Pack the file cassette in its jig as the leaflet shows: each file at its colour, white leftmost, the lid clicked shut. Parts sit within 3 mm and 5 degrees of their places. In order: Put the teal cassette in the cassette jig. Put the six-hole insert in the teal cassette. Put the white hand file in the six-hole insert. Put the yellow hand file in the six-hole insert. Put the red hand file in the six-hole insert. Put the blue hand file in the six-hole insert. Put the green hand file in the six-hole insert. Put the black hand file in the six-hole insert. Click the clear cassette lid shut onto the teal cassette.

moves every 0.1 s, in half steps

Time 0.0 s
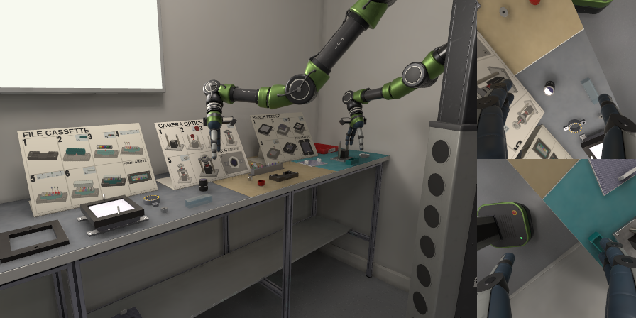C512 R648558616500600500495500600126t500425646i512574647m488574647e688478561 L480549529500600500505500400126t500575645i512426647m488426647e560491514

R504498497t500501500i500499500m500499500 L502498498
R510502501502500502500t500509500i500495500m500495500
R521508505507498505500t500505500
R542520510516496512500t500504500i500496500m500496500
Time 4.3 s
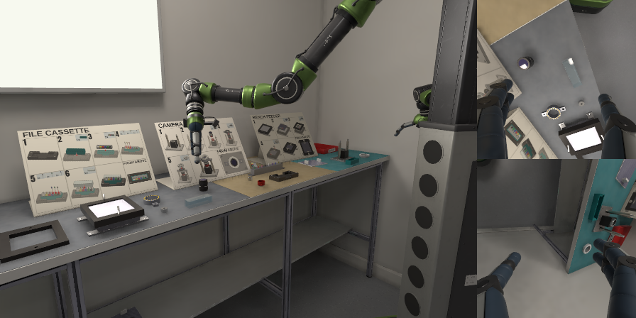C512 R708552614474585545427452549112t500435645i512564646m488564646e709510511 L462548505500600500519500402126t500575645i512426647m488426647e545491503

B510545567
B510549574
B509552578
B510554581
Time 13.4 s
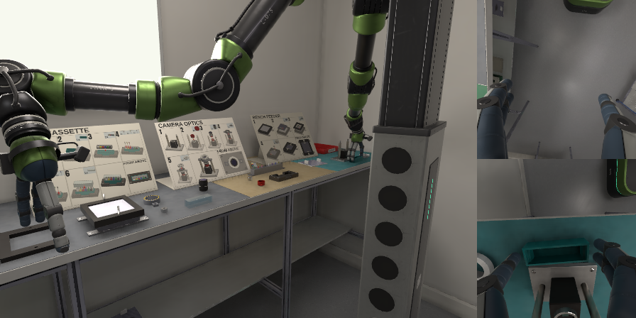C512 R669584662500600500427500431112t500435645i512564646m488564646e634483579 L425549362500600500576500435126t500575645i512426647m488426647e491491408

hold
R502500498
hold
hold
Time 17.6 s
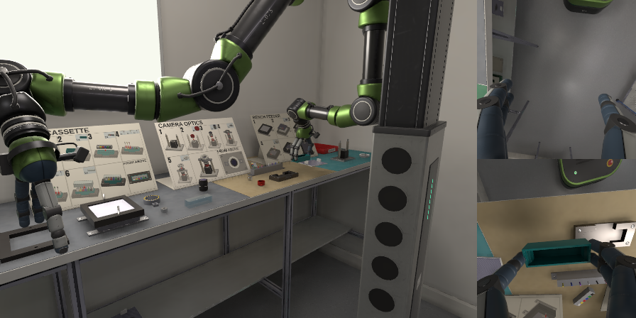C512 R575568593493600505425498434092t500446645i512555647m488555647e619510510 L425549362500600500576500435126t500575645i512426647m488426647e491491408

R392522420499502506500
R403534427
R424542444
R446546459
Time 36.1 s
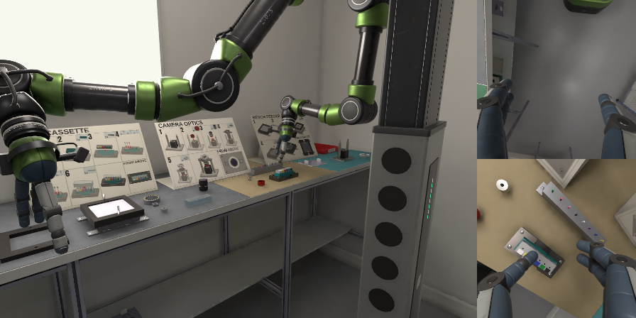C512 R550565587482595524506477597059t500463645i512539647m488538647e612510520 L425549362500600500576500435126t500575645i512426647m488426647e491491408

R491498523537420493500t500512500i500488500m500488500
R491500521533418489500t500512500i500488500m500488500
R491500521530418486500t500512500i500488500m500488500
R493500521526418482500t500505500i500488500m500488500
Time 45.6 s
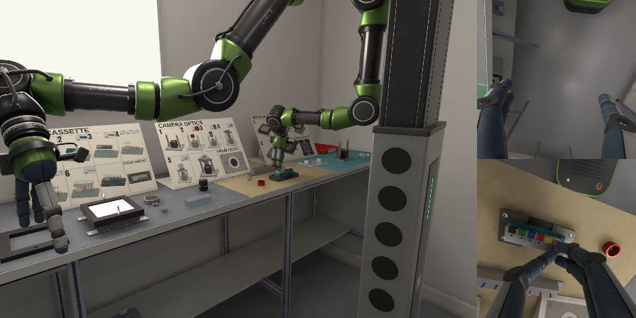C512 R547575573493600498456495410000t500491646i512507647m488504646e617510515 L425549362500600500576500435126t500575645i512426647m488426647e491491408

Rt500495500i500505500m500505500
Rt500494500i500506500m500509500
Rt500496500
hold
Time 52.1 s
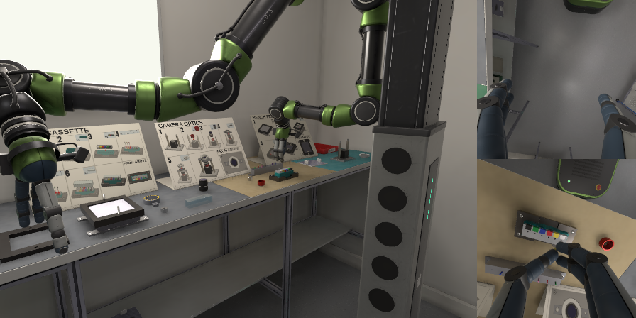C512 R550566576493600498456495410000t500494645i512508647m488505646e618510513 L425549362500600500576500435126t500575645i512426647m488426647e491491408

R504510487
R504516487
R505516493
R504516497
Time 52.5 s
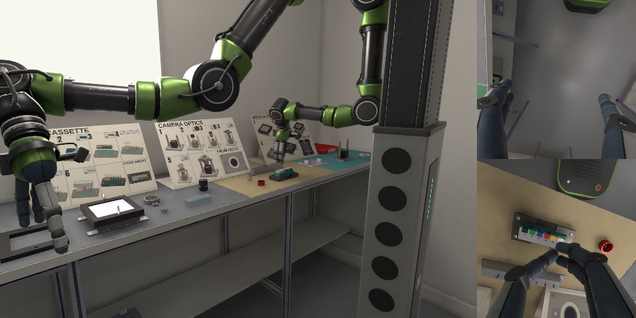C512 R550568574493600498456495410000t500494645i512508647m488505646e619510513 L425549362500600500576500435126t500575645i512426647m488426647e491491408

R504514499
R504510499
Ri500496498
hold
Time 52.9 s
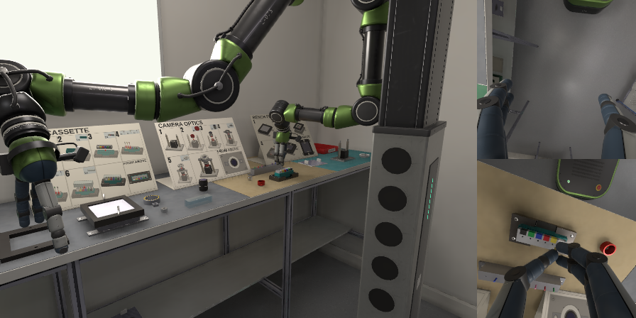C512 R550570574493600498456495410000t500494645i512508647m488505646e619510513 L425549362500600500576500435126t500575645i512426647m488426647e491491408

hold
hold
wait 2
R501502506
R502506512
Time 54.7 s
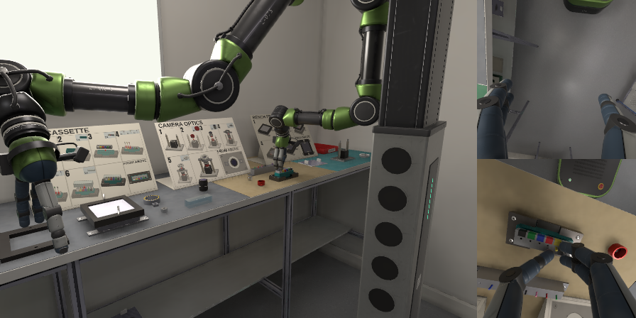C512 R550575576493600498456495410007t500488645i512513647m488512646e618510514 L425549362500600500576500435126t500575645i512426647m488426647e491491408

R502496500
R500490502m500501500
R491484509500502500500
R477478523500504500500
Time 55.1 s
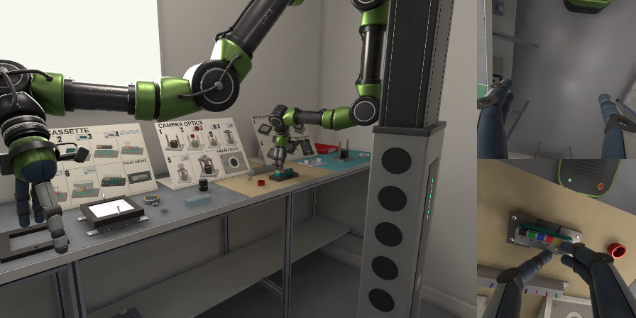C512 R549574576493600498456495411012t500485645i512514647m488514647e617510514 L425549362500600500576500435126t500575645i512426647m488426647e491491408

R455480543500508500500
R432484562500512500500
R414492577500514500500
R405500584500516500500
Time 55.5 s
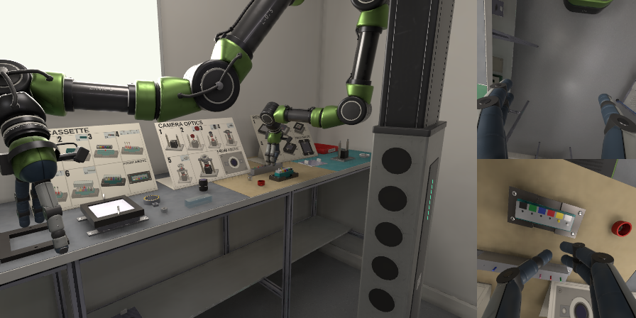C512 R540572584493600498451495413012t500485645i512514647m488514647e606510521 L425549362500600500576500435126t500575645i512426647m488426647e491491408

R412510579500516500500
R426518567500514500500
R450524547
R472528528
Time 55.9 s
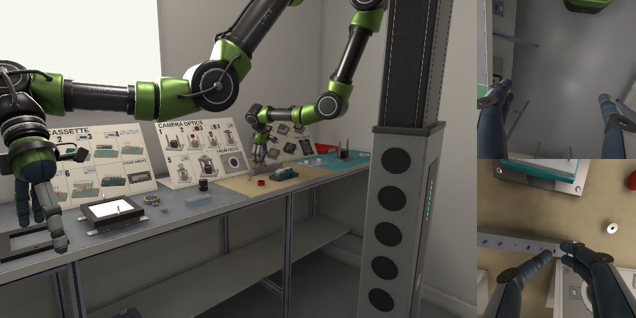C512 R526574596493600498444495417012t500485645i512514647m488514647e591506533 L425549362500600500576500435126t500575645i512426647m488426647e491491408

R488528514
R497522505
R500514502
R502508500
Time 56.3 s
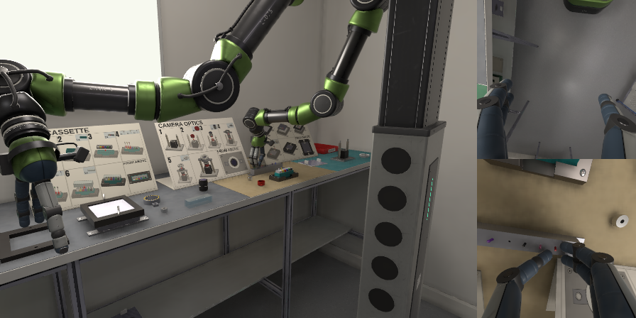C512 R525578597493600499444495418012t500485645i512514647m488514647e588504535 L425549362500600500576500435126t500575645i512426647m488426647e491491408

hold
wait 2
Rt500504500i500495500m500495500
hold
Rt500504500i500495500m500494500
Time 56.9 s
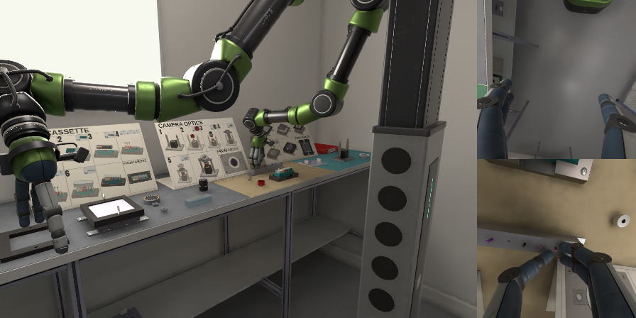C512 R525578598493600499444495417006t500488645i512511647m488511647e588504535 L425549362500600500576500435126t500575645i512426647m488426647e491491408

Rt500504501i500495500m500494500
Rt500504501i500495500m500495500
Rt500504501
Rt500502499i500498499m500498499
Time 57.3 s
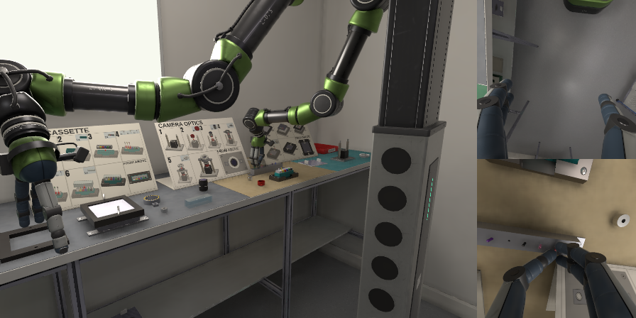C512 R524578598493600499444495417000t500492646i512507647m488505647e588504535 L425549362500600500576500435126t500575645i512426647m488426647e491491408

Rt500502498i500497498m500498498
Rt500504498i500495498m500496499
hold
Ri500496499
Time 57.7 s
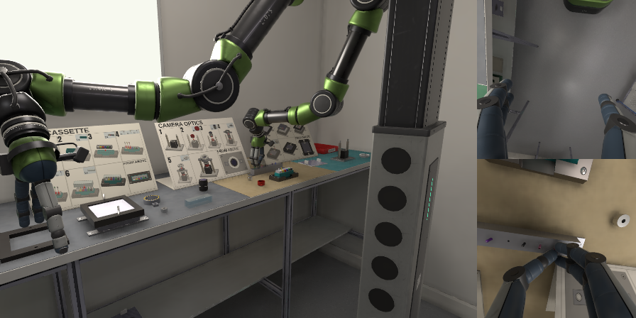C512 R524578597493600499444495417000t500493645i512506647m488503646e588504535 L425549362500600500576500435126t500575645i512426647m488426647e491491408

hold
hold
R504496499
R504488499
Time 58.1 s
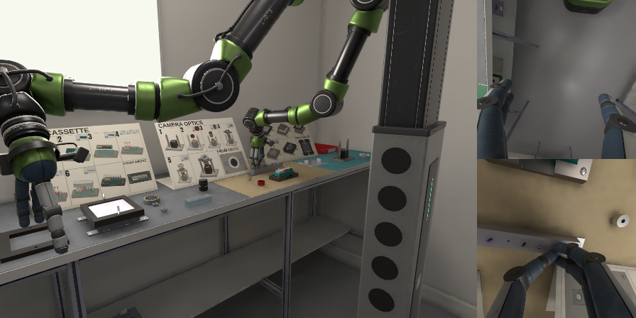C512 R524578597493600499444495417000t500493645i512506647m488502647e588504535 L425549362500600500576500435126t500575645i512426647m488426647e491491408

R504474499
R506458499
R513448492
R526440484500498500500
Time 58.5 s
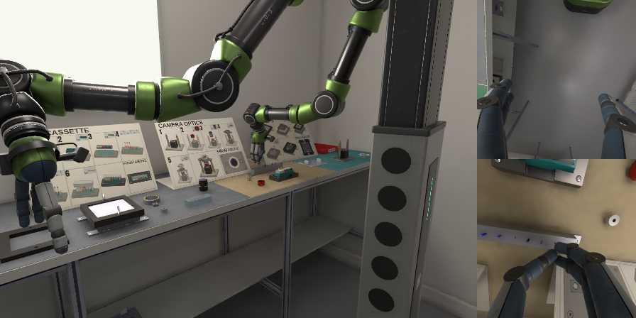C512 R525572597493600499444495417000t500493645i512506647m488502647e589505534 L425549362500600500576500435126t500575645i512426647m488426647e491491408

R548444469500494500500
R570450454500490500500
R590466439500488500500
R601480429500486500500
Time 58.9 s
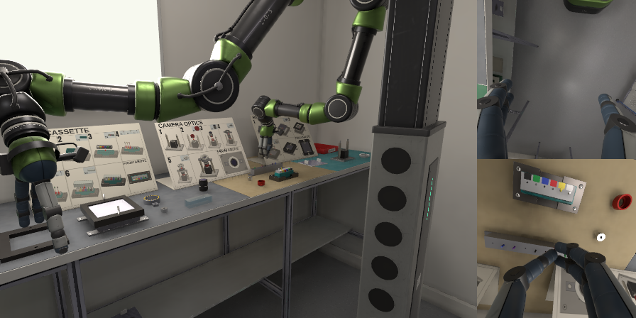C512 R536565590493600499448495415000t500493645i512506647m488502647e599508527 L425549362500600500576500435126t500575645i512426647m488426647e491491408

R601496429500486500500
R594504434500486500500
R572510452500488500500
R552510467
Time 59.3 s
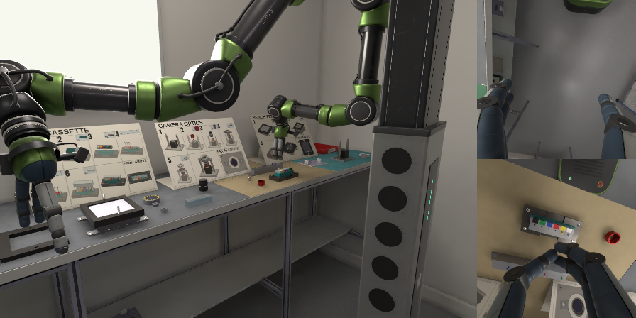C512 R550565580493600499455495411000t500493645i512506647m488502647e615510515 L425549362500600500576500435126t500575645i512426647m488426647e491491408

hold
R515504492
hold
hold
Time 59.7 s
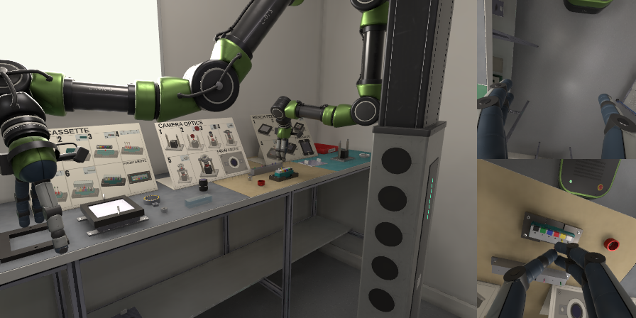C512 R552566578493600498455495411000t500493645i512506647m488502647e618510513 L425549362500600500576500435126t500575645i512426647m488426647e491491408

hold
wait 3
R502504498
R499510496
R499514496
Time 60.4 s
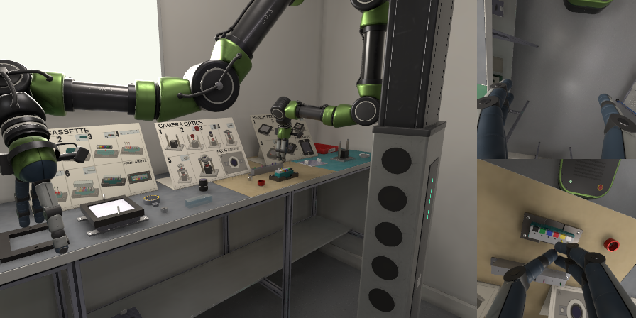C512 R552566578493600498455495411000t500493645i512506647m488502647e619510513 L425549362500600500576500435126t500575645i512426647m488426647e491491408

R502516498
R502516500
R502514500
R502510500
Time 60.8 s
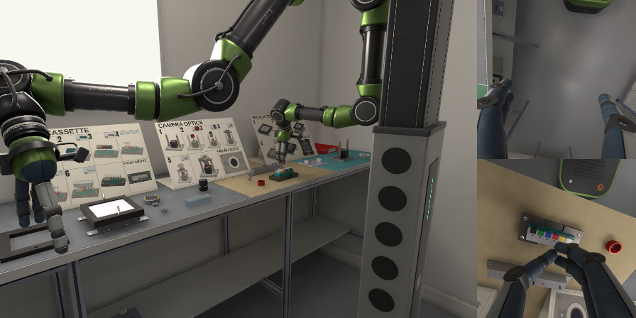C512 R552569577493600498455495411000t500493645i512506647m488502647e618510513 L425549362500600500576500435126t500575645i512426647m488426647e491491408

hold
hold
hold
R504506501
R504512501
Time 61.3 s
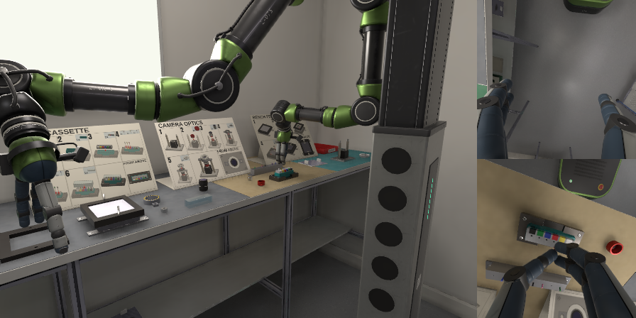C512 R552570577493600498455495411000t500493645i512506647m488502647e618510513 L425549362500600500576500435126t500575645i512426647m488426647e491491408

R506520501
R506524501t500502499
R504524501t500501500i500499500m500499500
R504522501t500499500i500501500m500501500
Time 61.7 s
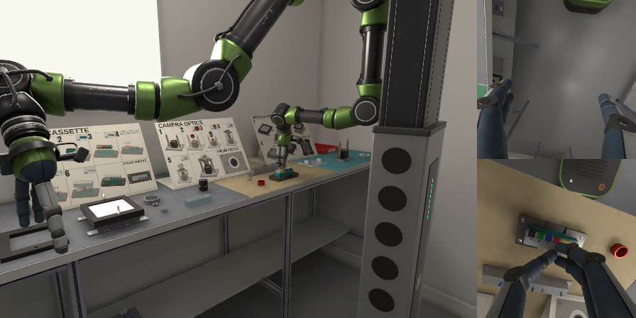C512 R552573578493600498455495411000t500492645i512506647m488503647e618510513 L425549362500600500576500435126t500575645i512426647m488426647e491491408

Rt500498500i500502500m500502500
Rt500497500i500503500m500504500
R502502502t500496500i500505500m500505500
Rt500494500i500506500m500510500
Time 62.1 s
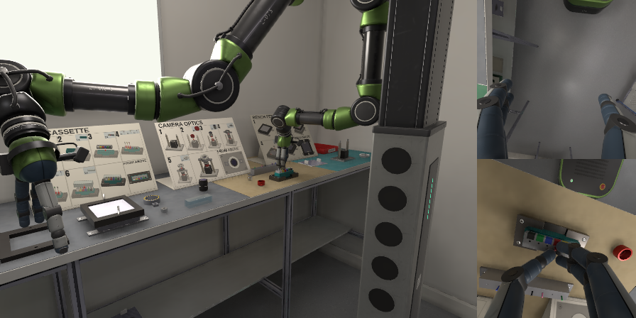C512 R552575578493600498455495411001t500489646i512509647m488506647e618510513 L425549362500600500576500435126t500575645i512426647m488426647e491491408

Rm500508500
hold
Rt500499500
hold
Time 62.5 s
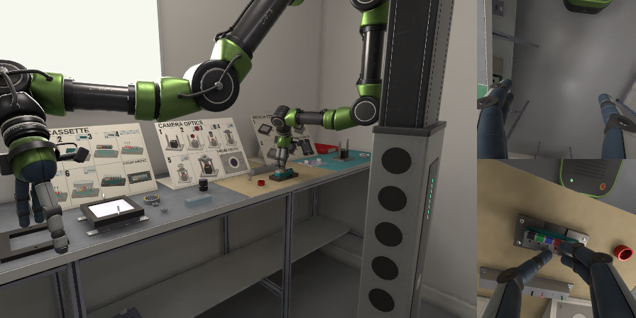C512 R552575578493600498455495411011t500485645i512514647m488513647e618510513 L425549362500600500576500435126t500575645i512426647m488426647e491491408

R502496502
R503488504
R501482520500502500500
R498478543500504500500
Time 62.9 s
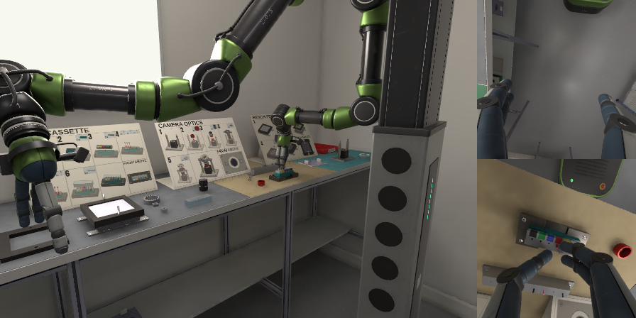C512 R552573579493600498455495411012t500485645i512514647m488514647e618510513 L425549362500600500576500435126t500575645i512426647m488426647e491491408

R494480575500508500500
R491486606498510500500
R486492631500514500500
R486500643500514500500
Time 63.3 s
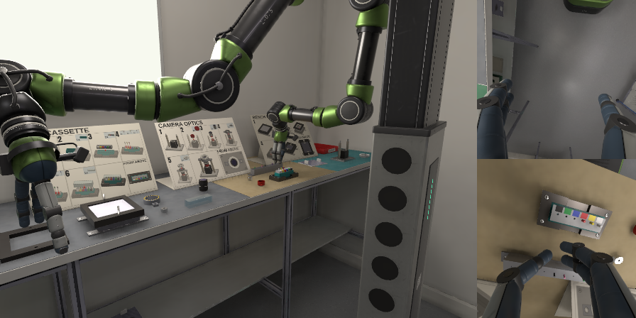C512 R550572596493600498450495414012t500485645i512514647m488514647e609510521 L425549362500600500576500435126t500575645i512426647m488426647e491491408

R487508637500514498500
R488516619500512500500
R492524590502510500500
R498530557
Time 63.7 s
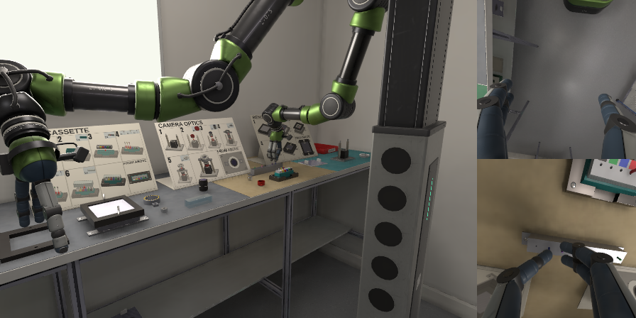C512 R548574613493600498445494417012t500485645i512514647m488514647e598507535 L425549362500600500576500435126t500575645i512426647m488426647e491491408

R502530528
R501524510
R501516504
hold
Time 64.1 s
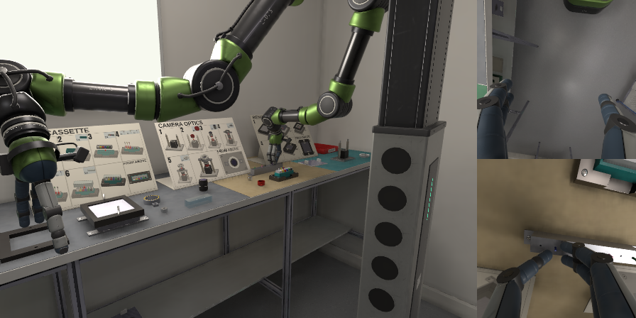C512 R547578617493600499444495418012t500485645i512514647m488514647e596506538 L425549362500600500576500435126t500575645i512426647m488426647e491491408

hold
hold
Rt500503500i500494499m500496500
Rt500504500m500495500
Rt500504500i500494500m500495500
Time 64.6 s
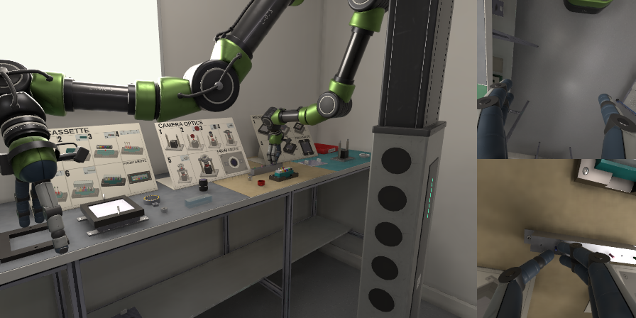C512 R547578617493600499444496418004t500488645i512509646m488510647e596506538 L425549362500600500576500435126t500575645i512426647m488426647e491491408

Rt500504500i500495500m500495500
R504502497t500504500i500495500m500495500
Rt500504501
Rt500500499i500499500m500499500
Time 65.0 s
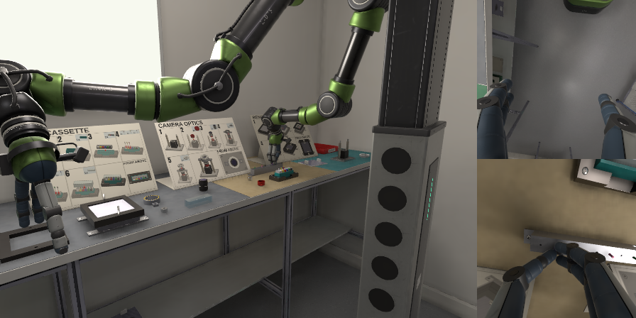C512 R547578617493600499444496417000t500492646i512506647m488505647e596506538 L425549362500600500576500435126t500575645i512426647m488426647e491491408

Rt500502499i500497499m500499499
Rm500499499
Rt500504499i500496499m500497499
Rt500503499
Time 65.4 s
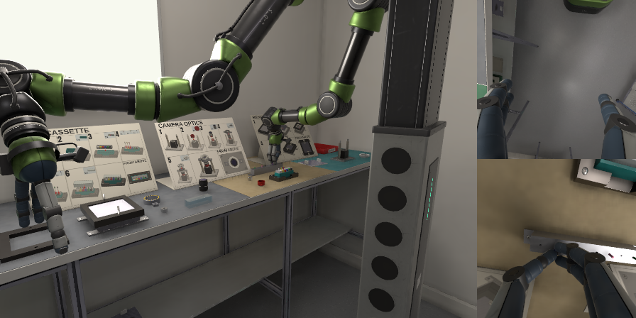C512 R547578617493600499444495418000t500492645i512506647m488504646e596506538 L425549362500600500576500435126t500575645i512426647m488426647e491491408

hold
hold
R504496499
R504488499
R504472499
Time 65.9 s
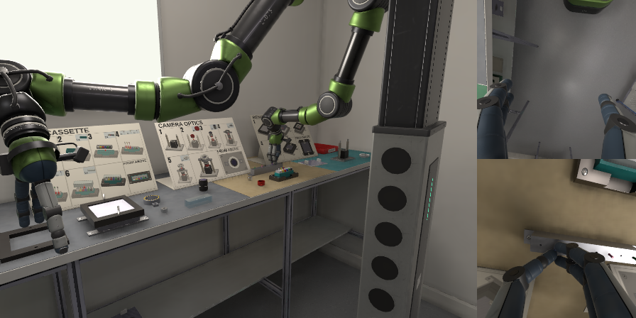C512 R547578617493600499444495418000t500492645i512506647m488503646e596506538 L425549362500600500576500435126t500575645i512426647m488426647e491491408

R503456495
R506444483
R509438464500496500500
R515444435498492500500
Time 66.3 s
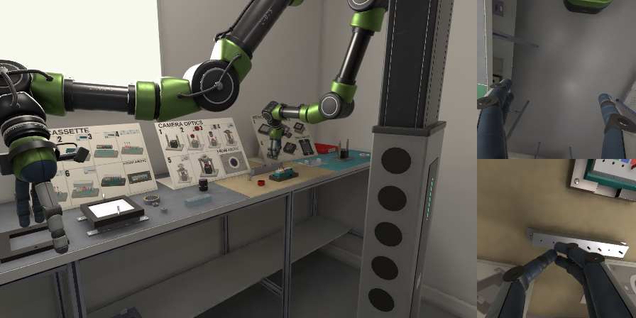C512 R548570615493600499444496417000t500492645i512506647m488503646e598507535 L425549362500600500576500435126t500575645i512426647m488426647e491491408

R520454408498490500500
R526470385498488500500
R529484373500486500500
R529498373500486500500
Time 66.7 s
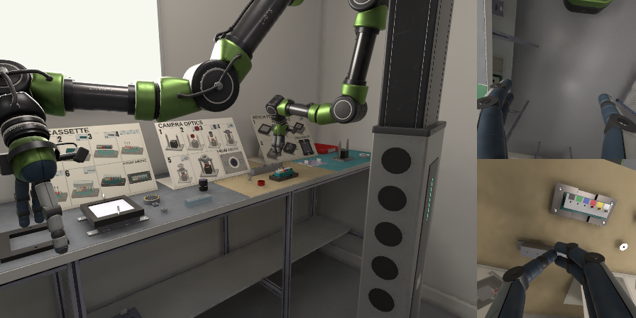C512 R550564601493600499448495415000t500492645i512506647m488503646e607510523 L425549362500600500576500435126t500575645i512426647m488426647e491491408

R526506383500486500500
R522510410498490500500
R516510437498492500500
R509506466
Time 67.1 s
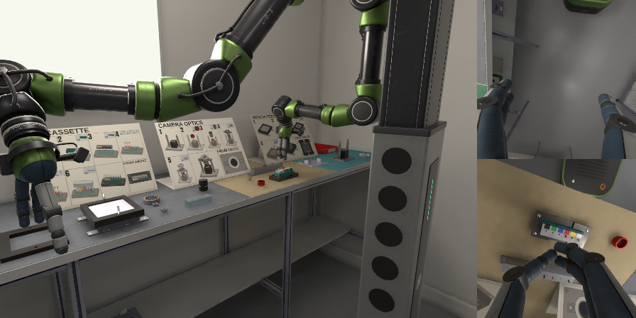C512 R554565583494600499454496411000t500492645i512506647m488503646e617510513 L425549361500600500576500435126t500575645i512426647m488426647e491491408

hold
hold
R504500499i500495498
hold
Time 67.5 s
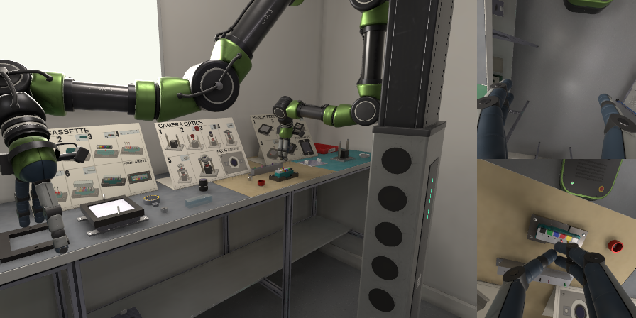C512 R555566580494600498456495410000t500492645i512505647m488503646e619510513 L425549362500600500576500435126t500575645i512426647m488426647e491491409

hold
hold
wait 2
R502506498
R501512494
